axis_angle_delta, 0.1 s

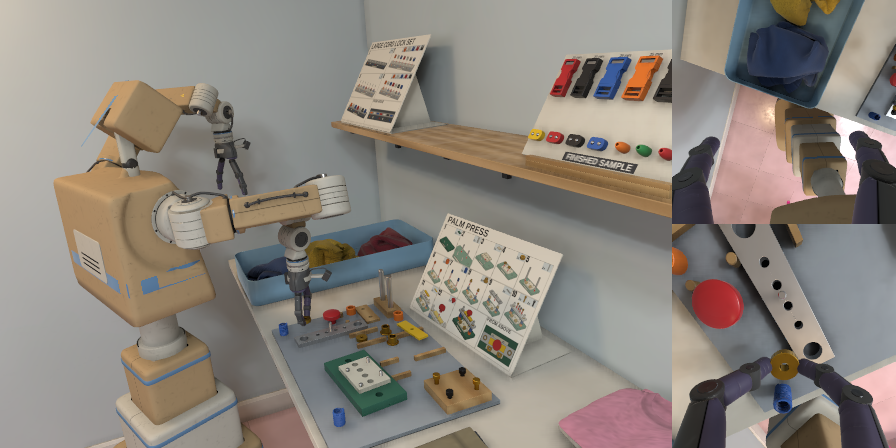R 319 -224 825, 0 0 -100, -81 -59 0, 22, tips 0 -19 145, 0 20 146. L 377 161 1132, 0 0 -100, 0 -100 0, 126, tips 0 75 146, 0 -74 147. Base. Camera -433 -1287 1497, 61 73 -30, 74 -67 -10

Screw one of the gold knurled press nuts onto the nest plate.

right position: -0.4 -5.0 1.3; rotation: -0.09 0.14 0.99 3.0; gripper: 0.8; thumb: 0.0 1.4 -0.6; index: 0.0 -2.3 -0.9
left position: 0.0 -0.1 0.0; rotation: 0.54 -0.84 -0.01 0.1
base: 0.0 0.0 0.0
